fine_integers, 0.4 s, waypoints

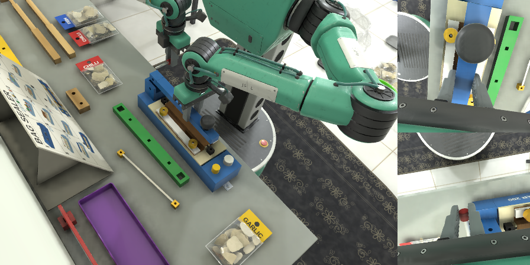R 367 -58 124, -3 0 -100, 13 99 0, 16. L 482 143 133, -1 0 -100, 99 -13 -1, 27. Base. Camera 966 497 854, -50 -33 -80, -68 72 13
36710,-5778,12397,-2086,-31075,-1,1558,48243,14303,13284,-23604,-20659,51,2725,0,0,0

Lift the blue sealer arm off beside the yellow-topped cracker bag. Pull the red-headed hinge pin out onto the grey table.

37746,-14171,7223,-2050,-30482,-116,0,50253,18412,17015,-25875,-17687,17,46,-2,5,1
